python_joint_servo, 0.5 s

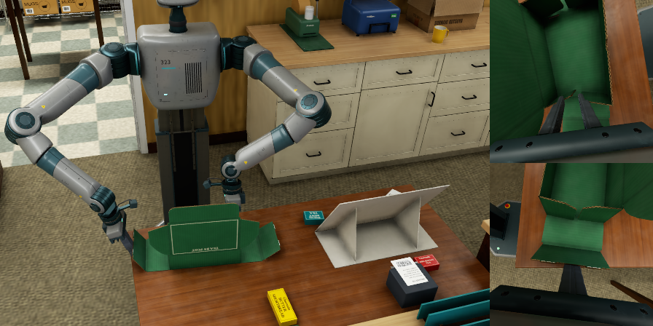R joints 79 47 -123 101 83 -37 -32, 530 -237 26, 2 30 -95, 100 -6 1, 0. L joints 86 27 -124 111 55 -60 6, 553 120 80, 24 0 -97, -97 6 -24, 35. Torso joints 826. Base. Camera 1879 -124 1339, -80 17 -58, 19 98 2
right.servo_j([1.387, 0.812, -2.142, 1.765, 1.445, -0.644, -0.554])
right.gripper.move(0.000)
left.servo_j([1.497, 0.463, -2.157, 1.940, 0.967, -1.044, 0.099])
left.gripper.move(0.035)
torso.move(0.826)
base.move(0.000, 0.000, 0.000)

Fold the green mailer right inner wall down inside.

right.servo_j([1.375, 0.840, -2.080, 1.796, 1.559, -0.591, -0.651])
left.servo_j([1.486, 0.463, -2.159, 1.929, 0.964, -1.031, 0.095])
torso.move(0.825)
base.move(0.000, 0.000, 0.001)
